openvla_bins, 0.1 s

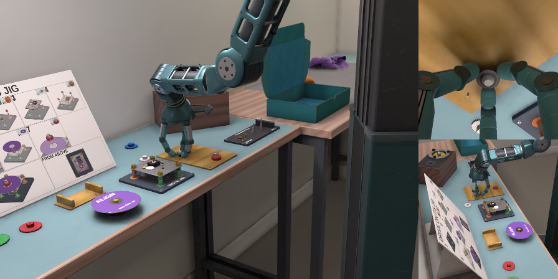R -86 34 1511, 3 94 33, -35 32 -88, 24, tips 0 -20 153, 17 10 154, -18 10 154. Base. Camera 543, -3 -95 -32

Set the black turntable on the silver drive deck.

129 128 128 128 128 128 13 128 129 127 126 127 127 130 127 127 128 128 128
